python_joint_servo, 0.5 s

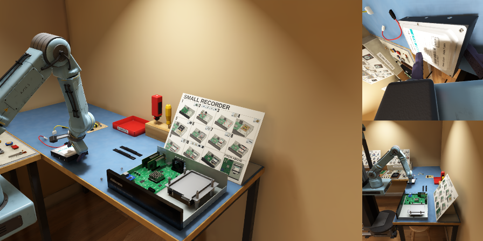R joints -2 45 9 121 68 39 -77, 485 186 62, 1 64 -77, 0 -77 -64, 71. Torso joints 538. Base. Camera -118 -935 656, 72 58 -37, 63 -78 2
arm.servo_j([-0.026, 0.779, 0.156, 2.119, 1.193, 0.681, -1.338])
arm.gripper.move(0.071)
torso.move(0.538)
base.move(0.000, 0.000, 0.000)

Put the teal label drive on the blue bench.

arm.servo_j([-0.071, 0.764, 0.117, 2.121, 1.177, 0.624, -1.275])
arm.gripper.move(0.072)
